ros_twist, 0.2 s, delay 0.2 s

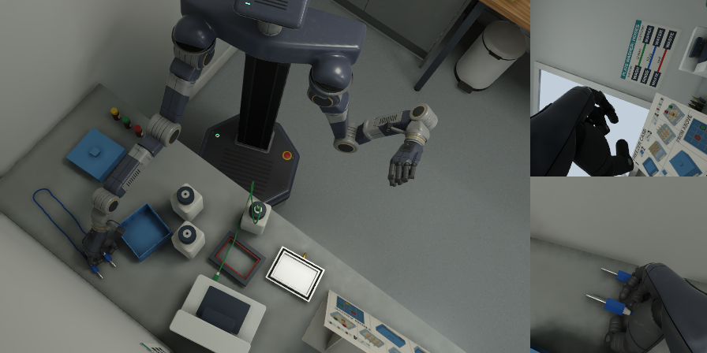R 709 -332 -4, 19 32 -93, 86 -51 0, 14, tips 17 26 106, 17 67 107, 6 43 74, -10 40 66, -21 39 59. L 309 498 332, 82 22 -52, -55 55 -63, 14, tips 17 -26 107, 18 -67 108, 6 -43 74, -10 -40 66, -21 -39 60. Base. Camera 888 106 1652, -35 0 -94, -26 96 10

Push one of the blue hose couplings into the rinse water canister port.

right_twist: {linear: {x: -0.001, y: 0.001, z: -0.002}, angular: {x: 0.00, y: 0.00, z: 0.00}}
right_gripper: {position: 0.014}
right_thumb: {thumb_x: 0.000, thumb_y: 0.000, thumb_z: 0.000}
right_index: {index_x: 0.000, index_y: 0.000, index_z: 0.000}
right_middle: {middle_x: 0.000, middle_y: 0.000, middle_z: 0.000}
right_ring: {ring_x: 0.000, ring_y: 0.000, ring_z: 0.000}
right_little: {little_x: 0.000, little_y: 0.000, little_z: 0.000}
left_twist: {linear: {x: 0.000, y: 0.000, z: 0.000}, angular: {x: 0.00, y: 0.00, z: 0.00}}
left_gripper: {position: 0.014}
left_thumb: {thumb_x: 0.000, thumb_y: 0.000, thumb_z: 0.000}
left_index: {index_x: 0.000, index_y: 0.000, index_z: 0.000}
left_middle: {middle_x: 0.000, middle_y: 0.000, middle_z: 0.000}
left_ring: {ring_x: 0.000, ring_y: 0.000, ring_z: 0.000}
left_little: {little_x: 0.000, little_y: 0.000, little_z: 0.000}
cmd_vel: {linear: {x: 0.000, y: 0.000}, angular: {z: 0.00}}
